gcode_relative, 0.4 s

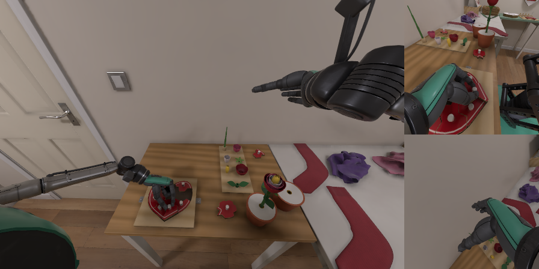R 517 -64 457, 63 67 -39, 71 -70 -6, 96, tips 15 -12 123, 21 106 124, 4 106 125, -13 107 122, -28 104 102. L 319 218 47, -47 -42 -78, -66 75 0, 3, tips 16 -33 125, 17 -57 126, 6 -44 67, -10 -42 59, -22 -40 54. Camera 113 23 580, 76 21 -61, 26 -97 -2

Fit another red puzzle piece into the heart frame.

T2 G91 G1 X0.1 Y0.1 Z-3.6 A0.0 B0.0 C0.0 S0.0
